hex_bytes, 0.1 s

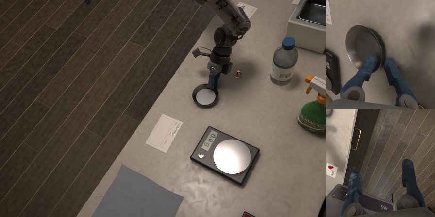R -332 597 790, 9 99 -8, -99 8 -9, 72. L -8 906 611, -32 84 -43, 50 54 67, 13. Base. Camera 926, -18 85 50, 98 21 0

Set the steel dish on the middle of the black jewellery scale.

80080080080080080000080080080080A7FE7FFFFF800800800
